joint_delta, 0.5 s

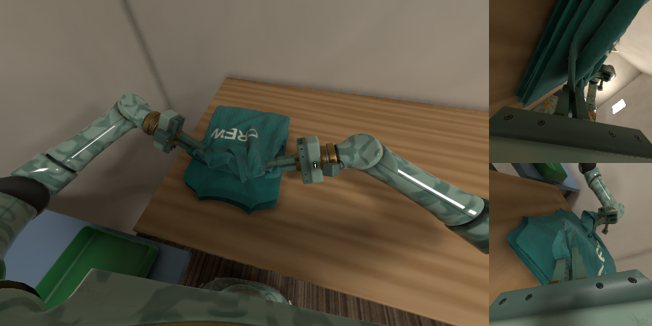R joints 59 45 -62 110 -81 51 -137, 455 -24 76, -4 93 -37, 39 36 85, 7. L joints 50 50 -39 90 -84 98 3, 478 186 79, -22 -90 -37, 32 -42 85, 8. Torso joints 225. Base. Head 9 54. Camera 189 11 448, 58 9 -81, 15 -99 0

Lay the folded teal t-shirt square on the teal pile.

R497512500511497502487498 L496511500504498503476498 B500500500
